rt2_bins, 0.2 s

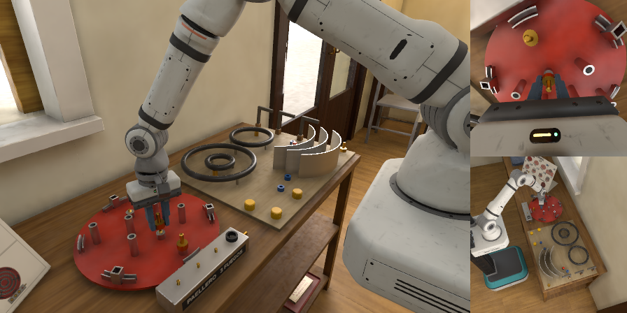R 576 244 65, 1 0 -100, 34 94 1, 24. Base. Camera 96 593 535, 52 -72 -46, -81 -59 0

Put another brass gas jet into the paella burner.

0 128 128 127 127 127 128 254 128 128 128
